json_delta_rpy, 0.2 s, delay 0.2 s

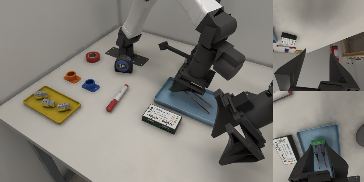R 187 -14 49, -1 -18 -98, -100 -1 2, 38. L 392 178 105, 40 -59 -71, 89 43 14, 75. Camera 706 150 511, -63 -39 -68, -52 85 0

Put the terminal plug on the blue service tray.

{"right": {"position": {"x": 0.2, "y": -0.4, "z": -9.2}, "rotation": {"roll": -1.4, "pitch": -0.2, "yaw": 0.3}, "grip": 0.37}}
